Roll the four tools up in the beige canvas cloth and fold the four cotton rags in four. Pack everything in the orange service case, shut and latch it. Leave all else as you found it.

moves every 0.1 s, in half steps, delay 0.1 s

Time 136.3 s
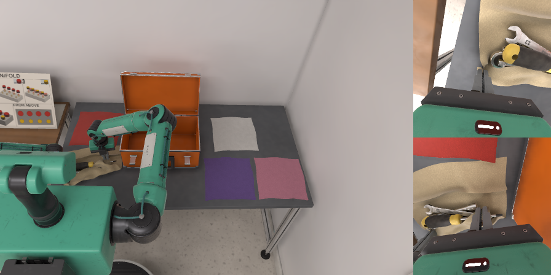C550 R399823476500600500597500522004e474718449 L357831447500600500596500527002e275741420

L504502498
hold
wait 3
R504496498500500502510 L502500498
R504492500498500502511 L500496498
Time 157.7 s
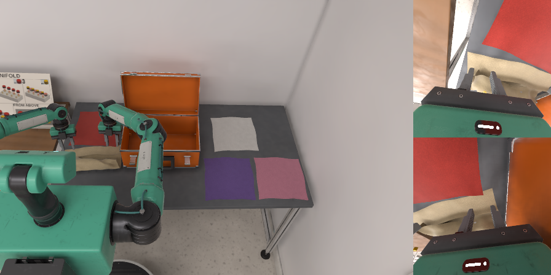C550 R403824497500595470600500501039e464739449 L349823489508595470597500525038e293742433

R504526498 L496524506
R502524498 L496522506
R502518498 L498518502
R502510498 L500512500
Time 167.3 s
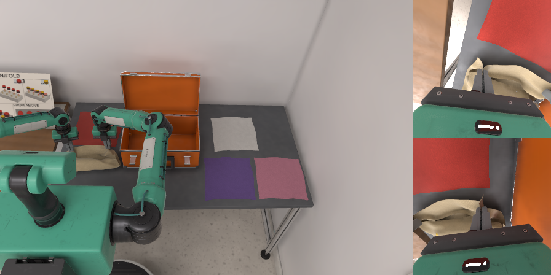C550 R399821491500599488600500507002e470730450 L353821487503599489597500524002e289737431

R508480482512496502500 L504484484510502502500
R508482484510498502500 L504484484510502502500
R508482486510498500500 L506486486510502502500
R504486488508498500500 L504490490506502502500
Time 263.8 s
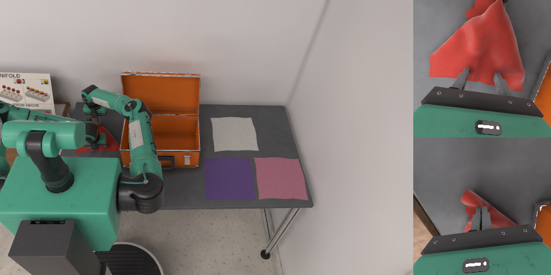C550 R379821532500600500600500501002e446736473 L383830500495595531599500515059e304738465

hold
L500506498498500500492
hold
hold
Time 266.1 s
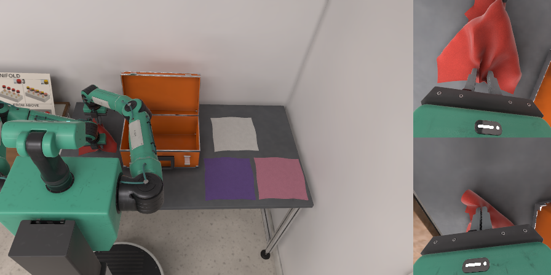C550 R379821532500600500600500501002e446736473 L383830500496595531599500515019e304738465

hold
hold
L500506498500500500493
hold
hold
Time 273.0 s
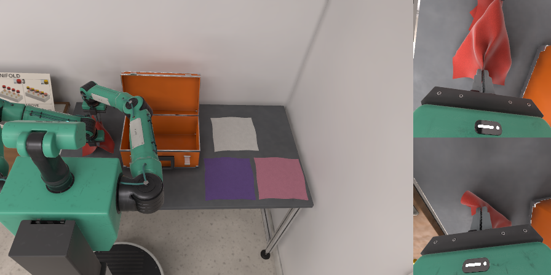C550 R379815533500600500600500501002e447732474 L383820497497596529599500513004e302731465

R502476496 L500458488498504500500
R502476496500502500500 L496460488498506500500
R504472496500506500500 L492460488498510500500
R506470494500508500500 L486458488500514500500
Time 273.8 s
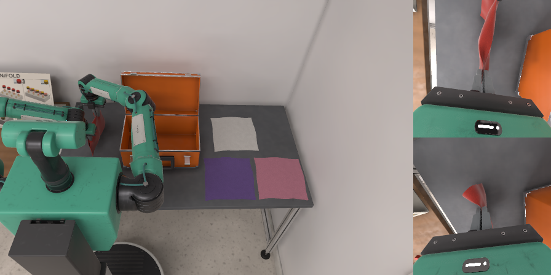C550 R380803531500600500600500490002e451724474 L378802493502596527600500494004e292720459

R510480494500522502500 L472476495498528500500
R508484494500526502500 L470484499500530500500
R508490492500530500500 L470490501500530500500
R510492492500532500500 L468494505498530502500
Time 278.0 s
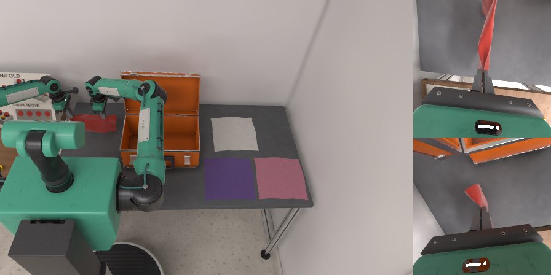C550 R392800524500600500502500400002e463710474 L352798523521598500501500400004e282724452

R524510499 L524506499
R524510497502502500500 L522508497
R518514492504502500500 L518512492504500502500
R512516488506500500500 L512514488506500502500
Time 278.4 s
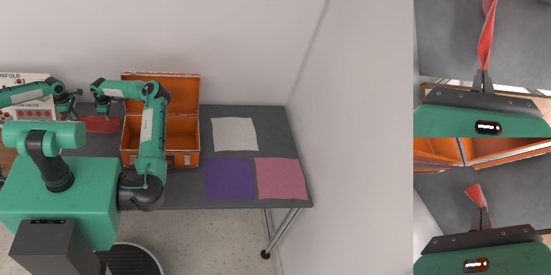C550 R396802524500600501501501400002e467710474 L356801523521598501501500400004e284725454

R504518482508500500500 L502518482508500500500
R499520476510500500500 L497520474510500500500
R495520470512500500500 L493520470512500500500
R493518468514500500500 L491520468514500500500e474502479
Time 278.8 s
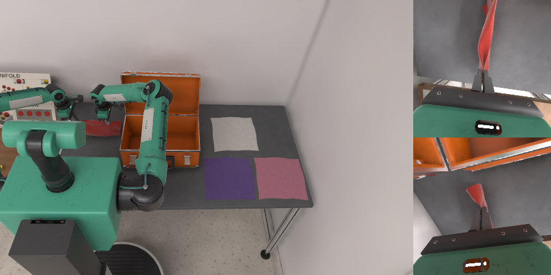C550 R396807520500600507501507400002e468709474 L356805519521598507501507400004e281726452

R491518466514500500500 L489518466514500500500e476500479
R491520464516500500500e490496498 L491518464516500500500e471502477
R493518464516500500500e498506502 L491518464516500500500e473508475
R493518466516500500500e500514504 L491518464516500500500e473506477
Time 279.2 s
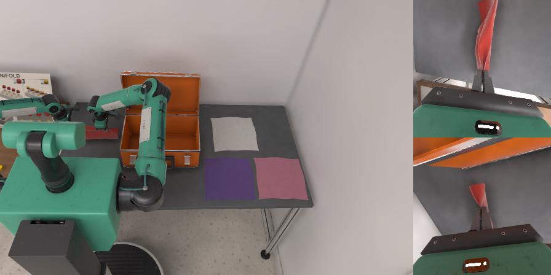C550 R394812513500598519501519402002e467706473 L354810512521596519501519402004e275726447

R493522464516500500500e500524506 L493522466516500500500
R493520466516500500500 L493520466516500500500
R493522466516500500500 L493520466516500500500
R493522466518500500500e484514502 L493522464516500500500
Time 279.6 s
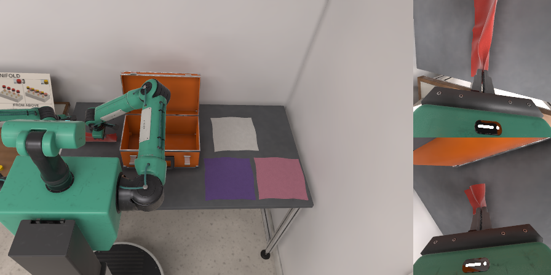C550 R392817505500595530501530405002e466708474 L352815505521593530501531405004e269728441

R495522464518500500500e494532506 L493522464516500500500
R495520466516500500500e490530506 L493520466516500502500
R495520468516500500500e480522504 L495520468516500502500
R495520468516500500500e474520501 L495520466516500500500
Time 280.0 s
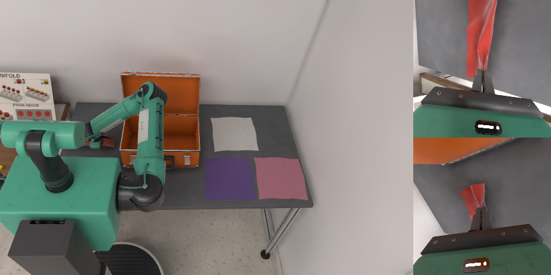C550 R390822498499591542501542409002e463712474 L350820498520589542501543409004e264732435

R495518468514502500500e470516499 L495518468516500500500
R497518468514502500500 L495516470514500500500
R499516470514500498500 L497514470512500500500
R499512472512500500500 L499512472512500500500
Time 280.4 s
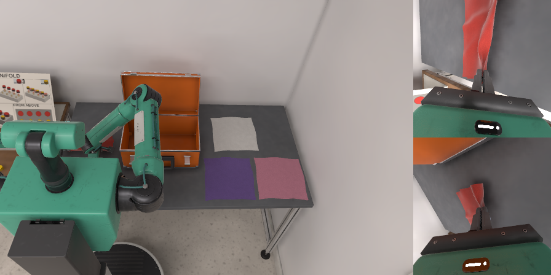C550 R388826491499585552500552415002e457716474 L348824491520583551501552415004e260739429

R499510472510500500500e488524502 L499510474510500500500
R501508474508500500500e494528502 L499506474508500500500
R501504478e500530502 L499504476
R500502482502500500500e504526502 L498502480502500500500
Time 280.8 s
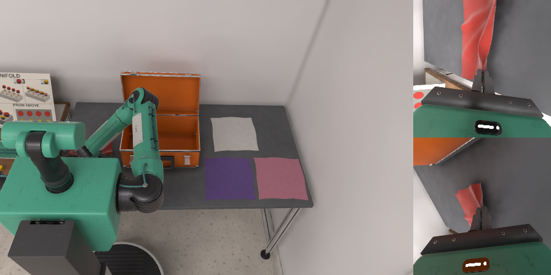C550 R388829486499581558501558419002e454721475 L348827485520580557501558419004e258743424

R502500488e506518502 L500500488
R502500492e498510500 L500500492
hold
hold
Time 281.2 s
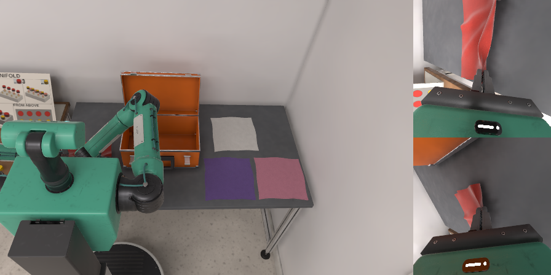C550 R388829484499581559501559419002e455724475 L347827483521579557501559419004e257744423

R502498498
L502498498
R502498498500500500510 L502498498502500502508
R502496500 L502496500
R502494502502500500516 L502494500500500500511
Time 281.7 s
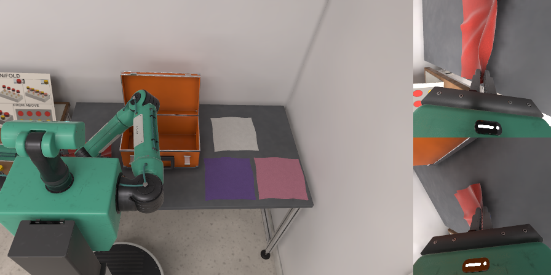C550 R387829484499581558501558419012e455724475 L347827483520579558501559419012e257744423

R502494500 L502492500
R502494496500500500500 L502492496
R502494490 L502494490
R502496486 L502496486
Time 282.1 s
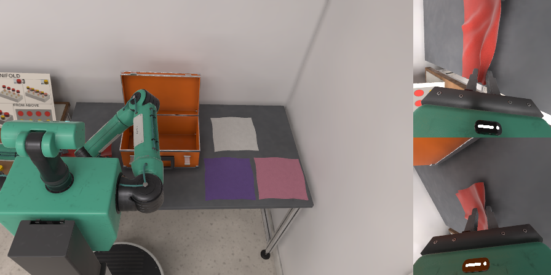C550 R388828484499581559501559419019e455723475 L347826483520579558501559419020e257744422

R500494486 L502494486
R500490486500500500504 L502490488500500500503
R502484484 L502484484
R502478480500498500505 L501476476498500500500
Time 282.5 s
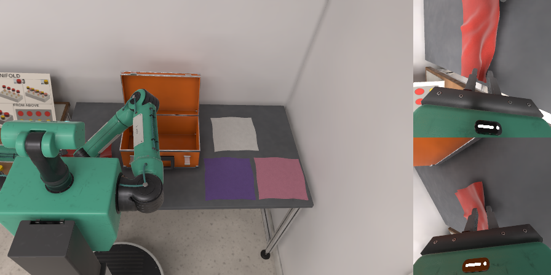C550 R387827481500581559501559419023e454723475 L347825481520579558501559419023e256744421

R501472478496496498500 L499466468494500502500
R500468482494492496505 L499458460490500504505
R498470490490484492500 L493452458482498506500
R496474500486480490504 L491450456476496507504e496458496
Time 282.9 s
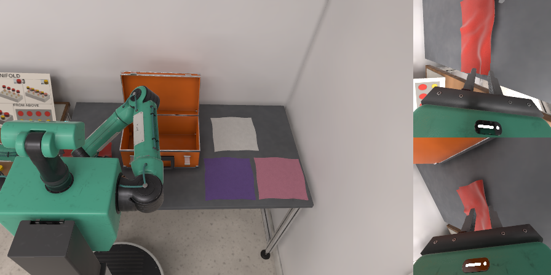C550 R387821477499583556507556417030e455718475 L346817473519583553500554416028e254740418

R496476506484478488500 L489446456472496509500e498452500
R498474508482476488505 L487444454470498511503
R496474508482474488500 L487444450468498511500
R496474508482474488504 L489444450468496509504
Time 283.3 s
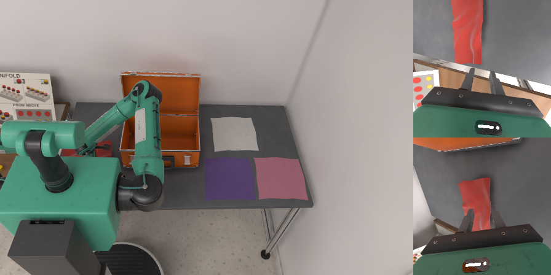C550 R386815479498590544526543414039e458710474 L343805463511593534499534406035e253730416

R496476508484474488500 L489440452468496509500
R496478508484474490506 L487440452468498509500
R494482510486474490500e504486496 L489448458472498509500
R492486512488470492505e504494498 L491456464476498507503
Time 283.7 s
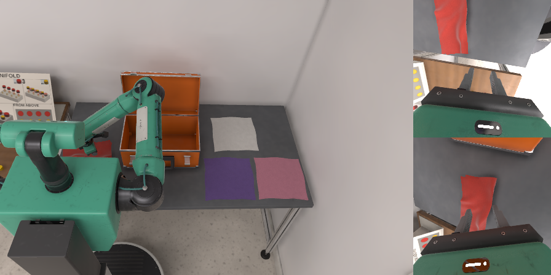C550 R385811481498595532547529417049e461705473 L340793453504599511500511401039e252723415

R490492510490470494500e502500500 L495470474484498506500
R490496510492470494505e502506502 L498480484490498504500
R490496510492468494500
R490496512492468496505
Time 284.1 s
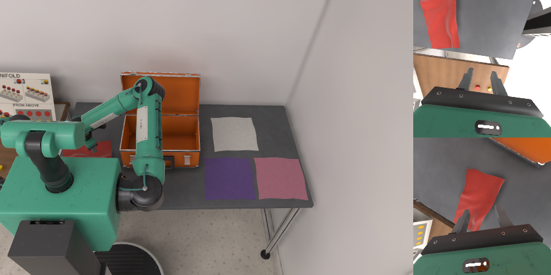C550 R382809484497597525567520428059e461704472 L339787448501600501501501400042e253720415

R488496512492468496500 L502498498
R488496510492468494505
R488496510492468494500
R490496510492468496505
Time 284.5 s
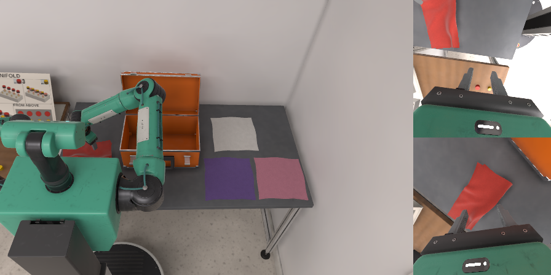C550 R379809487496598517583513446069e462707473 L339787448500600500501500400042e253720415

R490496510492468496500
R490494512492468496505
R490494510492468496500
R490496510492468496506
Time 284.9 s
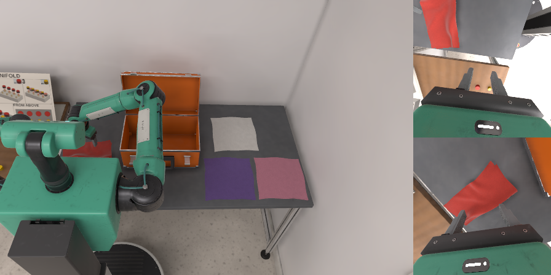C550 R376808490496599510594507467079e461711474 L339787448500600500501500400042e253720415

R490496512492468494500
R490496512492470494503
R492496508494474496500
R494496506496476498500
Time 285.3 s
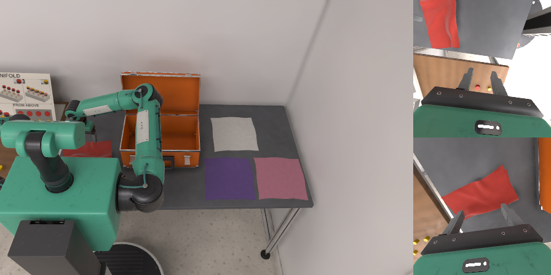C550 R373808492499600502599502490088e459715475 L339787448500600500501500400042e253720415

R496496504496484498500
R500498502498490498500
hold
R502498500
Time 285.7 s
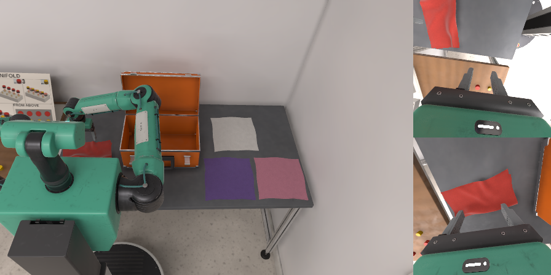C550 R372807493500600500600500501088e457717475 L339787448500600500501500400042e253720415

hold
hold
L502504504
L504512512500498498497
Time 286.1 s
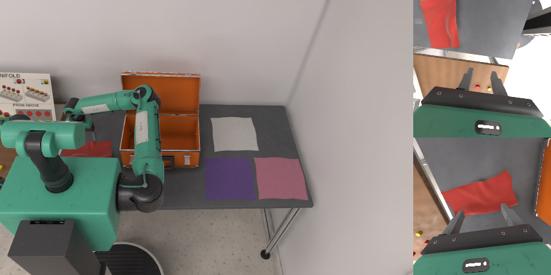C550 R372807494500600500600500501088e457717475 L339787448500600500501500400042e253720415

L505524524500494494500
L509534536502492490500e502508508
L509542546502492488500
L511550554502490486500
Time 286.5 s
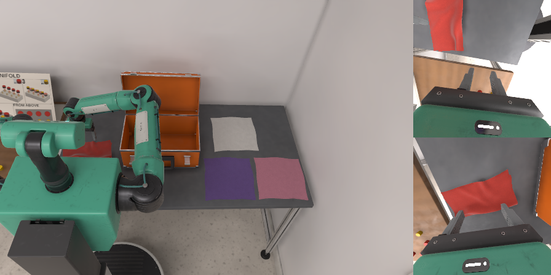C550 R372807494500600500600500501088e457717475 L340794455506600501505500400039e253722417

L511554558502490486500
L511552558502490486496
L513552556502490486500
L513552554502490488500
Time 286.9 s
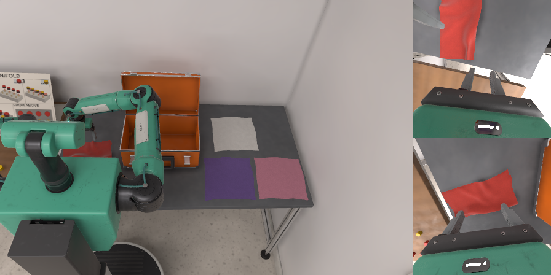C550 R372807494500600500600500501088e457717475 L342806468516599502513500401035e255727421

L513548546502492490500e517518530
L515544538502494492500
L515542526
L516538518502498498500
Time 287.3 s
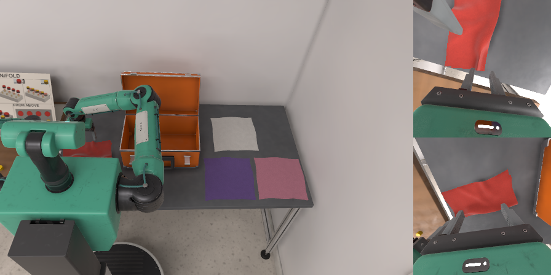C550 R372807494500600500600500501088e457717475 L345817478523597504518500402035e258731427

L514534512
L510530508
L506526504
L504522500
